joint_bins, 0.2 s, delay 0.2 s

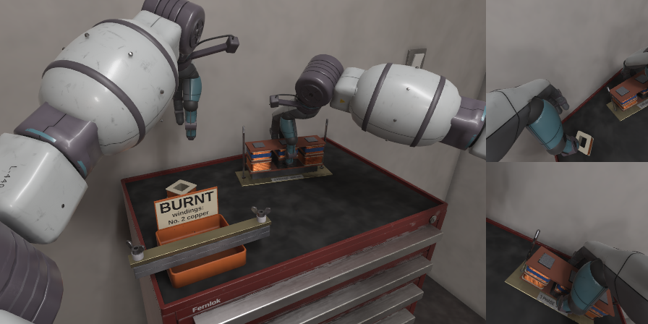R joints 133 19 -85 65 -115 73 -131, 1002 -23 71, 3 0 -100, 100 -1 3, 56, tips 22 22 153, 30 98 154, 6 99 155. L joints 136 36 -73 72 69 -82 34, 957 229 193, 3 0 -100, -100 1 -3, 68, tips 21 -14 153, 30 -102 155, 6 -102 155. Torso joints 299. Camera 235 292 455, 86 -23 -45, -25 -97 0

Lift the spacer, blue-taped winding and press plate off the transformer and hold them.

129 128 128 128 129 129 127 77 128 131 128 128 127 128 128 127 128 128 128 128 128 128 128 128 145 128 128 128 128 128 128 128 128 128 128
